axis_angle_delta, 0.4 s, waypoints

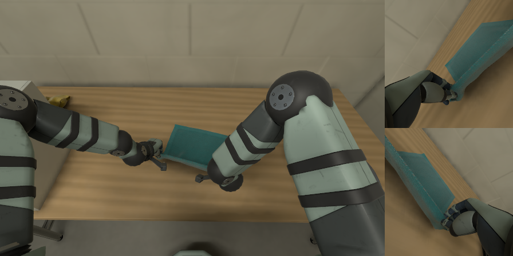R 440 -112 84, 3 -2 -100, 97 -23 3, 0, tips 15 38 102, 19 48 105, 3 46 104, -11 43 102. L 511 135 85, 4 -1 -100, -97 23 -4, 0, tips 14 -38 105, 19 -46 107, 3 -41 105, -10 -38 102. Base. Head 0 50. Camera 132 1 717, 64 0 -77, 0 -100 0

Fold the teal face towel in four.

right position: 3.3 -0.9 2.3; rotation: -0.19 -0.98 0.01 3.2; thumb: 0.3 2.8 -1.8; index: -0.3 -2.2 -1.0; middle: 0.1 -0.8 -0.4; ring: 0.0 -0.1 0.0
left position: 3.2 -0.9 2.4; rotation: -0.27 -0.96 -0.03 2.7; thumb: 0.5 -3.9 -2.5; index: -0.4 2.6 -1.4; middle: 0.2 1.1 -0.7; ring: 0.0 0.0 0.0
head: 0.0 -0.2
